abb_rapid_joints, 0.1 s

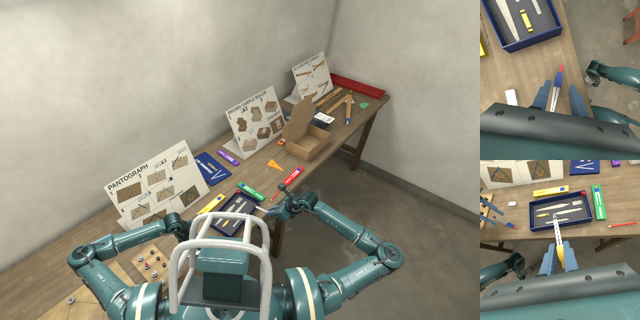R joints 80 73 -71 121 -85 59 -5, 460 -210 157, 42 51 -75, 78 -62 1, 14. L joints 80 49 -84 121 -94 67 -5, 397 84 61, 9 -41 -91, -97 -24 1, 35. Torso joints 299. Base. Camera -268 -4 1112, 74 -8 -67, -11 -99 0
T_ROB_R: MoveAbsJ [79.8,73.0,-70.6,120.5,-84.9,58.5,-5.1], vmax, fine, tool0;
T_ROB_R: g_MoveTo 14.0;
T_ROB_L: MoveAbsJ [80.2,48.8,-83.7,121.3,-93.8,67.5,-4.6], vmax, fine, tool0;
T_ROB_L: g_MoveTo 34.9;
Set_torso [299.2];
Set_base [0.0,0.0,0.0];

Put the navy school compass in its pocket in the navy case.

T_ROB_R: MoveAbsJ [79.8,73.0,-70.6,120.5,-84.8,58.5,-5.2], vmax, fine, tool0;
T_ROB_R: g_MoveTo 9.3;
T_ROB_L: MoveAbsJ [79.3,47.8,-84.3,120.6,-95.1,66.8,-4.3], vmax, fine, tool0;
